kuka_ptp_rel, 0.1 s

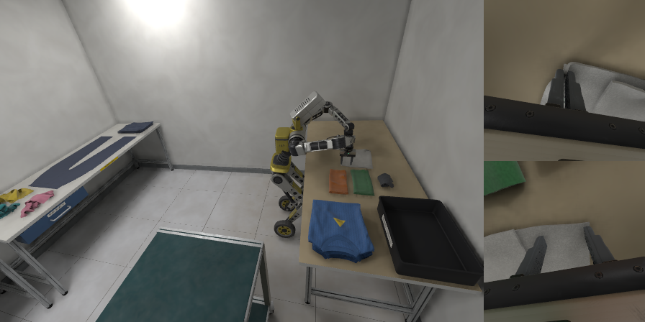R joints 109 16 -118 96 -72 67 -15, 432 -43 823, 0 0 -100, -100 7 0, 58. L joints 111 38 -122 100 -76 69 140, 456 179 826, 0 0 -100, 100 -9 0, 4. Torso joints 299. Base. Camera 148 -1687 1913, -29 79 -54, 96 26 -13

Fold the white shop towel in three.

R: PTP_REL {A1 0.08, A2 0.05, A3 0.06, A4 0.03, A5 0.07, A6 0.09, A7 -0.03}
L: GRIP(6.4)
